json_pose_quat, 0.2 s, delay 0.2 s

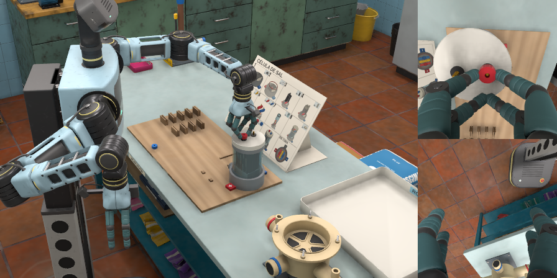R 132 -491 318, 0 0 -100, 0 100 0, 112, tips 19 -66 131, 19 66 131, -19 66 131, -19 -66 131. L 528 77 226, 0 0 -100, -89 -45 0, 17, tips 19 17 130, 19 -17 131, -19 -6 127, -19 5 127. Base. Camera 248 -1570 1248, 8 84 -53, 100 -10 0
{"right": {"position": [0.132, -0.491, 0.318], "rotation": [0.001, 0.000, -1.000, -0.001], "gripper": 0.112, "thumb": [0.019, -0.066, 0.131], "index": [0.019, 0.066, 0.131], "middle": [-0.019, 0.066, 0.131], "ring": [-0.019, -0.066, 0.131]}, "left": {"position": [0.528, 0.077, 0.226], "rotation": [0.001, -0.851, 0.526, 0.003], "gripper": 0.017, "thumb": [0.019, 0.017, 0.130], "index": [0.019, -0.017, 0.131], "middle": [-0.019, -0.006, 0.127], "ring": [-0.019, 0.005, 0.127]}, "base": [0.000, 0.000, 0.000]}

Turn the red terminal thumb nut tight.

{"right": {"rotation": [0.000, 0.000, -1.000, -0.001]}, "left": {"position": [0.537, 0.079, 0.226], "rotation": [0.002, -0.690, 0.724, 0.003], "gripper": 0.002, "thumb": [0.019, -0.002, 0.122], "index": [0.019, 0.014, 0.115], "middle": [-0.019, 0.010, 0.117], "ring": [-0.019, -0.011, 0.118]}}
